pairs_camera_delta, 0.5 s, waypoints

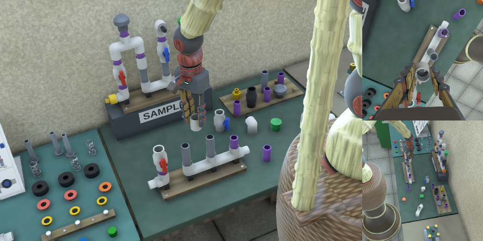R 44 -7 1306, 9 76 65, 79 34 -51, 32. Base. Camera 1087, -9 -76 -65

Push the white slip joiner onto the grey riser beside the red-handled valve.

position x=-37 y=+47 z=-8 rotation rx=-0.4 ry=-0.4 rz=+0.1 grip=-31 | base forward=+0 left=+0 turn_left=+0.0
